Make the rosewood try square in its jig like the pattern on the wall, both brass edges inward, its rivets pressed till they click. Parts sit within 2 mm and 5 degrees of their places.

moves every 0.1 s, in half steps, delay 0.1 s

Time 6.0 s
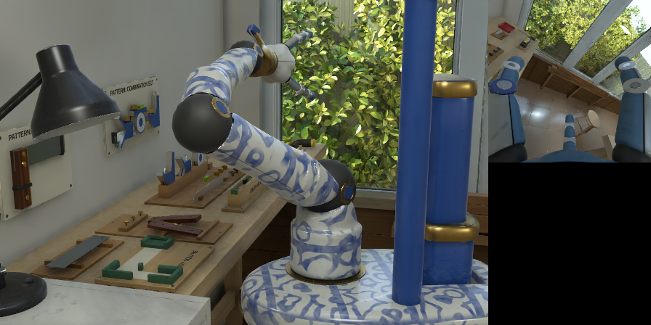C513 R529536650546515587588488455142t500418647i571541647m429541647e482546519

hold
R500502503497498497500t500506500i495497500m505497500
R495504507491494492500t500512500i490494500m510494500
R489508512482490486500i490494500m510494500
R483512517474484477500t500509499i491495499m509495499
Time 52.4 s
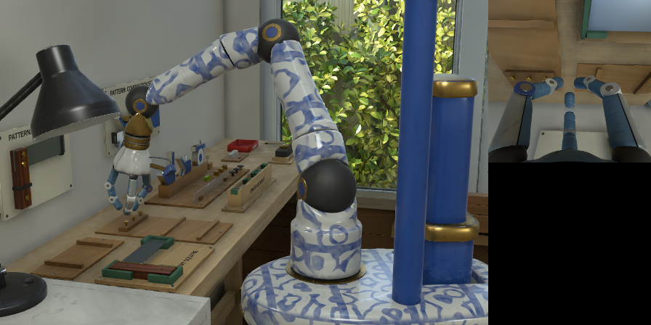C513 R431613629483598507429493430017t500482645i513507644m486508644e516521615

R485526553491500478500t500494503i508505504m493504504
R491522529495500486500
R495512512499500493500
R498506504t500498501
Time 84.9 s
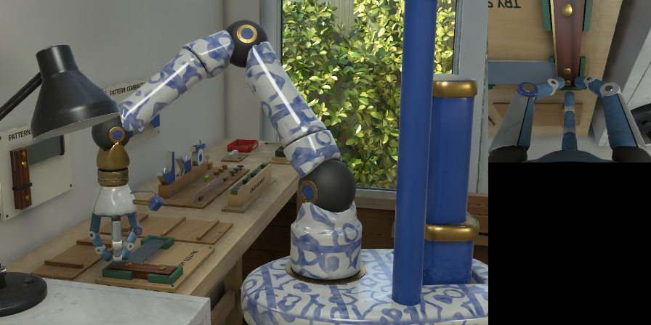C513 R435621570499600499428499431020t500482647i516509647m484509646e500519600

R488498492493500507500
R489502494494500505500
R493506495
R499512499
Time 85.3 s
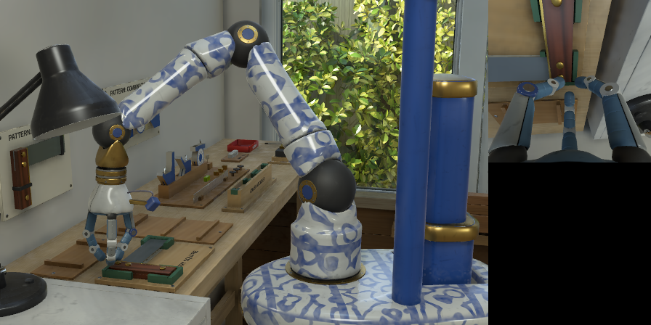C513 R432621568494600494428492431020t500482647i516509647m484509646e501519601

R501520499
R500526500
R499534499t500497502
R497538497
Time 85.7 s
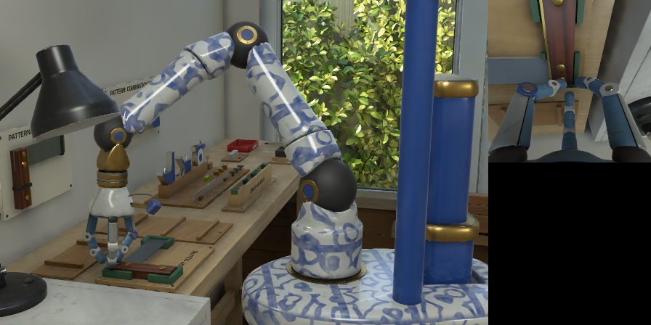C513 R433623569494600495428492431017t500487643i516509647m484509646e500520601

R495536494499500501500t500493505
Rt500490507
Rt500487509
Rt500486510
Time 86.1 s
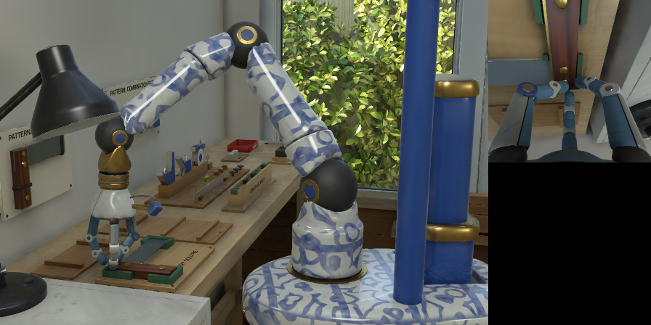C513 R433623570494600496428493431015t500489641i516509647m484509646e500520601

R492530491t500479510i504502500m496503500
R492522491t500470510i509505500m491506500
R493512493t500460508i513508500m487508500
R496500496t500452505i516509500m484509500e505502509
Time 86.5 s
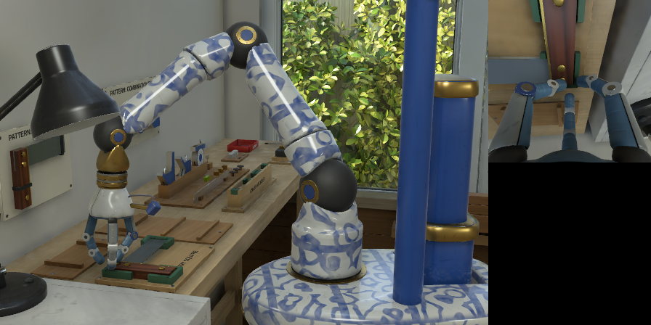C513 R432623568494600495428493431026t500484643i520512647m480512646e499520601

R503488500t500445501i517510500m483510500
R504476504t500449497
R500454500t500500499
R499432499500500503500t500521501
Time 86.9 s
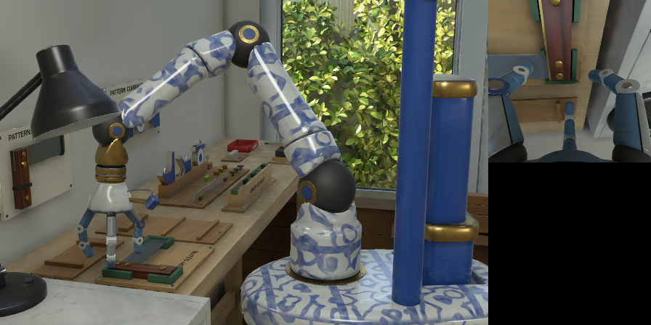C513 R432619568494600494428492431090t500428645i537522647m463522646e501519601

R497414500501500507500t500525502
R493406501502500514500t500514500e554464474
R489408499504502520500e559464470
R486422499505502527500
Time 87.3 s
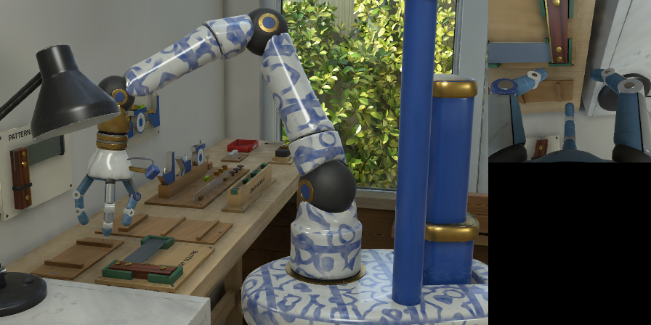C513 R431601568487599496429487431076t500453647i539523647m461523646e510513597

R484442500507500529500
R487468501506500524500
R489486499505500517500
R493494501
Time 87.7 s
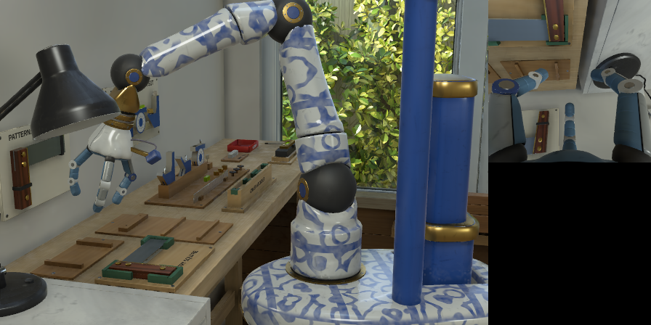C513 R428591568469595500432478431075t500454647i539523647m461523646e521507589

R497498500501500504500
hold
R500500500
hold
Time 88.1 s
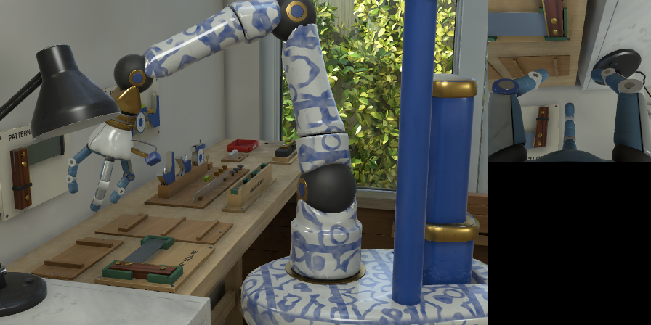C513 R427590568466594501432476430075t500454647i539523647m461523646e523506587

hold
hold
hold
hold
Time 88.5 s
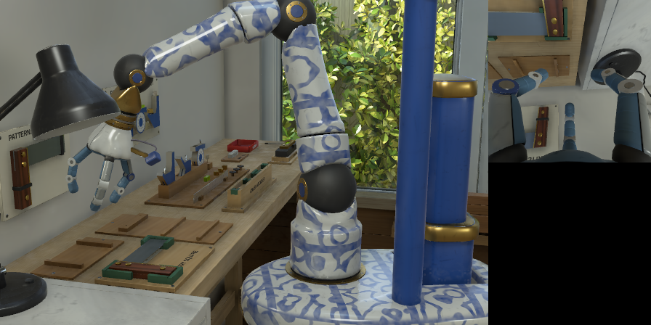C513 R427590568466594500432476430075t500454647i539523647m461523646e523506587

hold
hold
hold
hold
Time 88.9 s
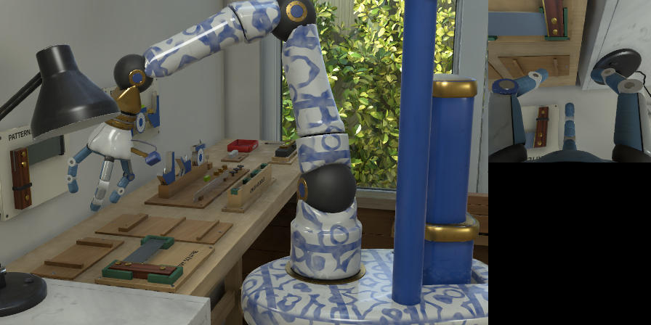C513 R427590568466594500432476430075t500454647i539523647m461523646e523506587

done
